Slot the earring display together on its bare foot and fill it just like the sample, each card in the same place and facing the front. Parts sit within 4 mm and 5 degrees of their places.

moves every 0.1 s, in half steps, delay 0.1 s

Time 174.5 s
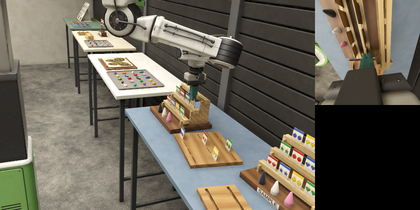C523 R554635590500600500594500535001e566558507

hold
hold
R500500500500500500513
Re502494500
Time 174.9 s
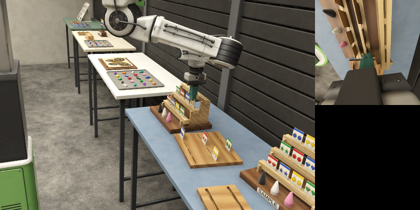C523 R554635590500600500594500535001e566558507

hold
hold
hold
hold
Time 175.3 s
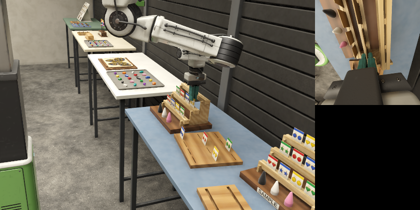C523 R554635590500600500594500535012e566557507

hold
hold
R498494500
R498484500
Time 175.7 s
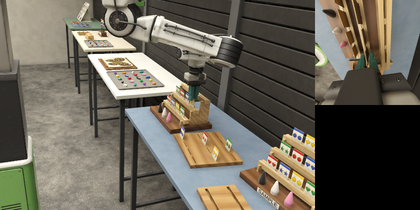C523 R554635590500600500594500535014e566557507

R497472493500502500500
R495462483500504500500
R487466465500506500510
R476480438500508500500
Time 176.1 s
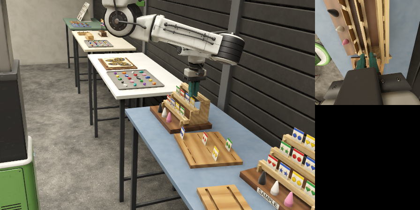C523 R553629588500600500594500533014e566554505

R468500418500510500500e484496421
R466518409500510500500
R466534411500508502500
R467544413500508502500
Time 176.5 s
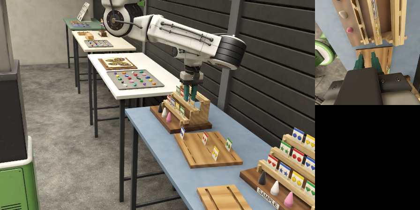C523 R546631568500600500597500526024e561555485

R472554420500508500500
R476562432500508500500
R480564449500508500500
R486558468
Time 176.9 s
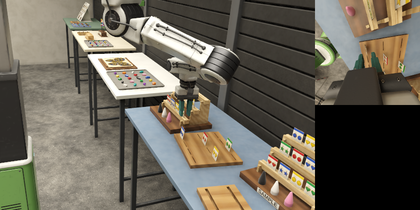C523 R541642554500600501598500520024e554561473

R493546484500502500500
R497530493
R500516498
R500506500
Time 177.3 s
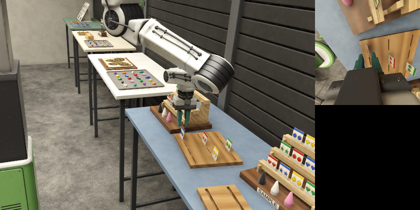C523 R539651551500600501598500519024e549566469

hold
hold
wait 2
R500506500
R500514500
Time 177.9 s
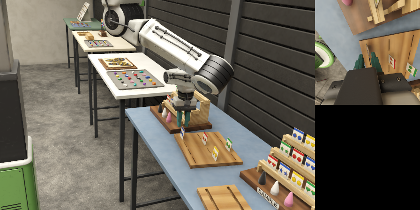C523 R540652551500600501598500519024e549567470

R500520500
R500522500498500502500
R500518500
R500512500
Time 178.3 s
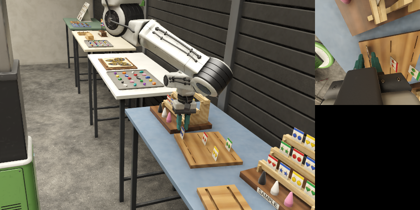C523 R540656551499600500598501519024e549570471

hold
hold
R500500500500500498476
hold
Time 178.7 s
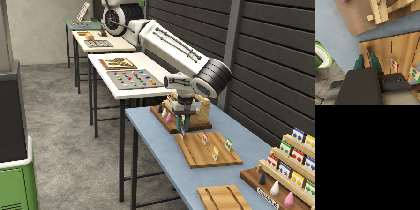C523 R540657551499600500598501519024e549570471

hold
hold
hold
hold
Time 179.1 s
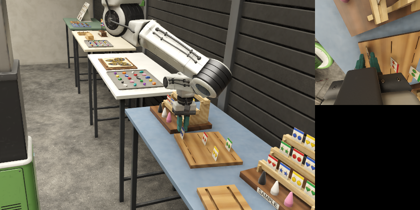C523 R540657551500600500598500519014e549570471

hold
hold
R500498500
R500486500
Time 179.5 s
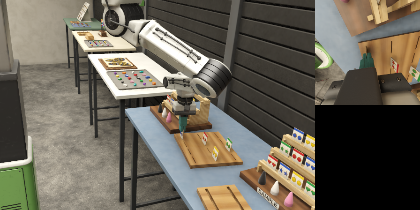C523 R540657551500600500598500519001e549570471

R499472504
R494452519502500500500e518474510
R488434538504498501500e527472526
R483426560504494501500
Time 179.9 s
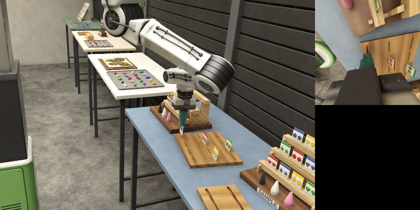C523 R539649554500600501598500519001e550567471

R484428576504494503500
R488434587504494503500
R491438590504494501500
R497442593504496501500
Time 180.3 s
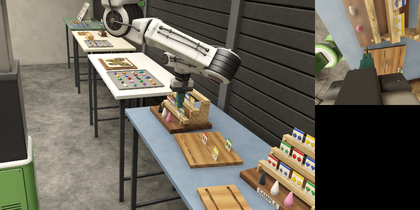C523 R536634571498600504597501523001e558563484

R504446597504496501500
R510450598504496501500
R514452597504496501500e520472590
R520456598504496501500
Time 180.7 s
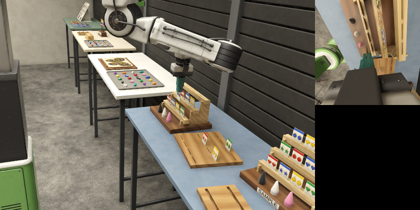C523 R537622594498600506596501527001e566558509

R526460599504496501500
R532468601504494501500
R536472600504494501500
R539480598504496501500e494484576
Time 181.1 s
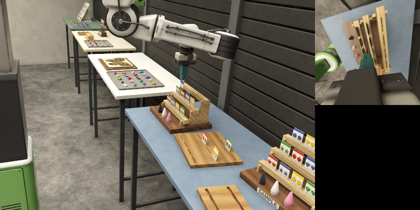C523 R543615613497600508595501530001e567555523

R540492592506496501500e491486572
R534510573504496501500
R526522550504496499500
R515524528
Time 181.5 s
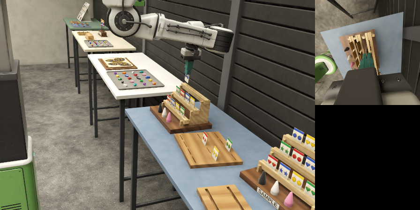C523 R551615631495599510594501533001e565552539

R507520508
R502512500
hold
hold
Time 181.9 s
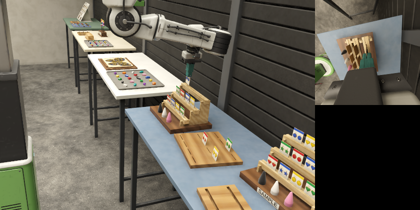C523 R552618633496599511594500534001e564555541

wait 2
R498502500
R498506498
R498508498
R500510498
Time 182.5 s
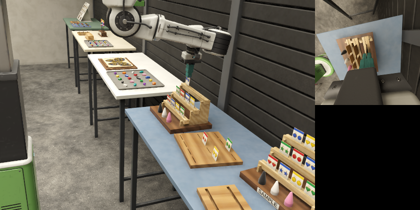C523 R552619633496599511594500534001e564555541

R500510500
R500508498498498500500
R498508498494498499500
R498508500491500496500
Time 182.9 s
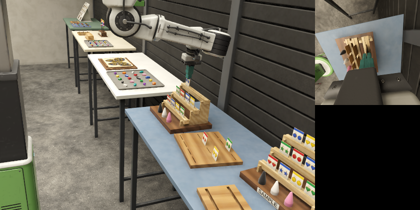C523 R552621633496599510594500534001e563556541

R499508504489502496500
R499506506489500496500
R497506505491500496500
R497506504493500496500
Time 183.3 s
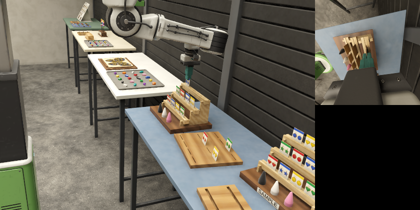C523 R552623634499600502594500534001e562555546

hold
hold
hold
hold
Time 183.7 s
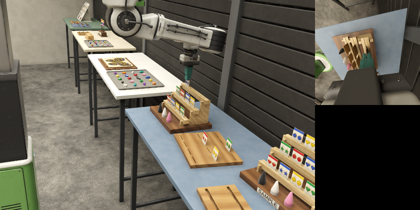C523 R551624634500600500594500534001e561555549

hold
R500500500500500500513
hold
hold
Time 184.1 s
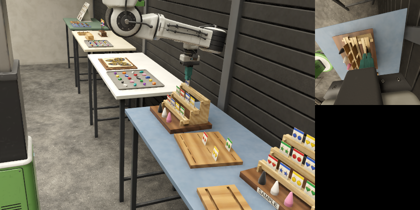C523 R551624634500600500594500534001e561555549

hold
hold
hold
hold
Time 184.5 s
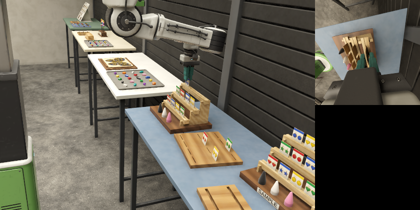C523 R552624634500600500594500534014e561555549

hold
R500492500
R500480500
R500468490500500500510e509478488
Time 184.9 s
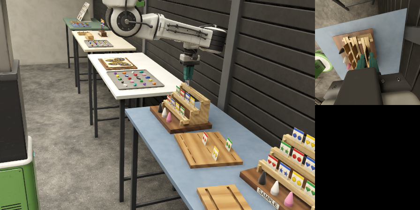C523 R552623634500600500594500534014e561555549

R504462472e514476470
R509468447500504500500e520484445
R513482417e524494417
R513498399500504500500e522502396
